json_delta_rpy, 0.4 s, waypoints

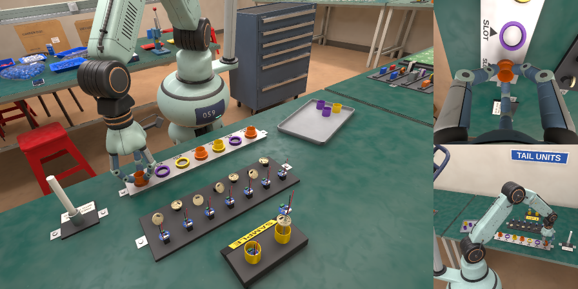R 334 -392 41, 1 -1 -100, 93 -37 1, 25, tips 0 -21 147, 18 10 147, -18 10 146. Base. Camera 853 -441 439, -72 40 -57, 54 84 -9

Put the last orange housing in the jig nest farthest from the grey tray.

{"arm": {"position": {"x": 0.0, "y": 0.0, "z": -0.3}, "grip": 0.23, "thumb": {"thumb_x": 0.0, "thumb_y": -5.2, "thumb_z": 0.0}, "index": {"index_x": 4.4, "index_y": 2.3, "index_z": 0.4}, "middle": {"middle_x": -4.4, "middle_y": 2.3, "middle_z": 0.4}}, "base": {"forward": 0.1, "left": 0.0, "turn_left": 0.0}}
